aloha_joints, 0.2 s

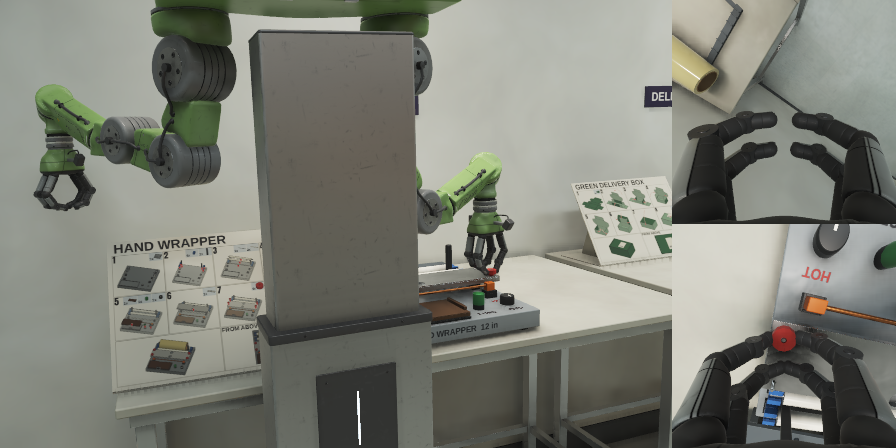R joints 62 -19 44 83 126 139 -39, 243 -510 109, -1 -1 -100, -23 97 -1, 19, tips 18 -17 146, 18 18 146, -18 5 141, -18 -5 141. L joints 35 17 75 21 117 151 27, 497 492 312, 0 0 -100, -57 82 0, 14, tips 18 15 131, 18 -15 131, -18 -15 130, -18 15 131. Torso joints 845. Base. Camera -980 281 462, 94 -30 -15, -31 -95 -4
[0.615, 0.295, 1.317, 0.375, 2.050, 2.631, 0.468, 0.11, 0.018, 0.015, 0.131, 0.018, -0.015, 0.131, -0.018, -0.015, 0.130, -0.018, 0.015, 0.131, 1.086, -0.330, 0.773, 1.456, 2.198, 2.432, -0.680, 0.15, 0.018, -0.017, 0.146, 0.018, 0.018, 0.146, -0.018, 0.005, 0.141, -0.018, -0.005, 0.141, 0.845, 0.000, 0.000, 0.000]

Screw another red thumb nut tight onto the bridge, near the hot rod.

[0.615, 0.295, 1.317, 0.376, 2.051, 2.630, 0.468, 0.11, 0.018, 0.015, 0.131, 0.018, -0.014, 0.130, -0.018, -0.015, 0.130, -0.018, 0.015, 0.131, 1.096, -0.259, 0.694, 1.482, 2.166, 2.474, -0.252, 0.04, 0.018, 0.015, 0.128, 0.018, -0.026, 0.117, -0.018, -0.022, 0.123, -0.018, 0.023, 0.121, 0.845, 0.000, 0.000, 0.000]
